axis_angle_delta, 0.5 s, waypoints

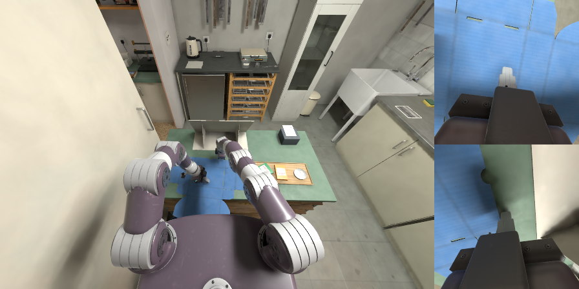R 618 -37 885, 20 -3 -98, 97 -10 20, 0. L 431 65 890, -7 -47 -88, -99 12 2, 0. Base. Head 0 52. Camera 20 1 1791, 62 0 -79, 0 -100 0

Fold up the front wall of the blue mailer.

right position: 0.0 0.1 -0.4; rotation: 0.44 -0.90 -0.08 0.1
left position: 0.0 0.0 0.0
